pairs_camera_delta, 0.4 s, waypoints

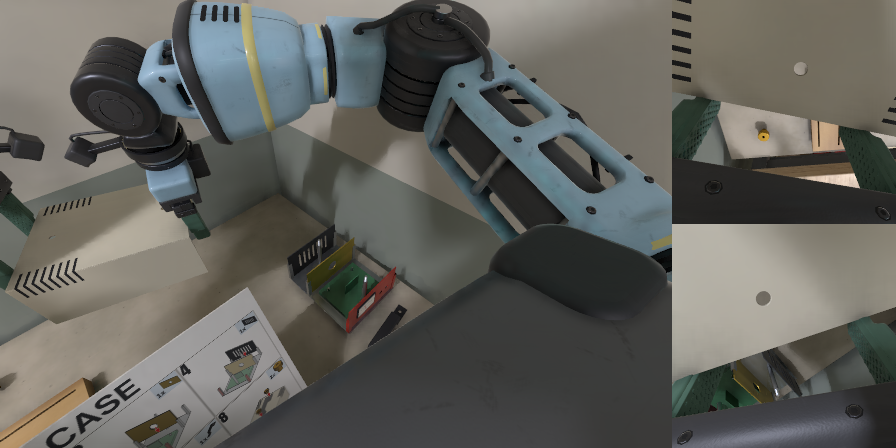R -234 -27 451, -10 53 84, -43 -79 44, 91. L -429 39 372, -2 71 70, 44 63 -63, 90. Base. Camera 567, 0 -71 -70

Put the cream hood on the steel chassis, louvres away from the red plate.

R: position x=-4 y=-7 z=-82 rotation rx=+0.0 ry=+6.3 rz=+7.0 grip=-1 | L: position x=+5 y=-35 z=-53 rotation rx=+0.4 ry=+7.3 rz=+6.0 grip=-1 | base forward=+0 left=+0 turn_left=+0.0
